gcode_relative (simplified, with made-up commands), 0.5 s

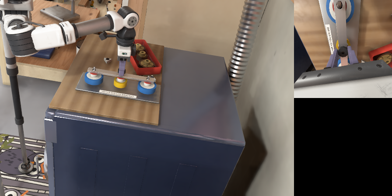R 705 -142 101, 0 0 -100, -14 99 0, 29. Base. Camera 784 -1221 773, 3 81 -59, 99 7 15

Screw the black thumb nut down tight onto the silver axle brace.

G91 G1 X0.1 Y1.7 Z-0.1 A0.0 B0.0 C-62.3 S0.0
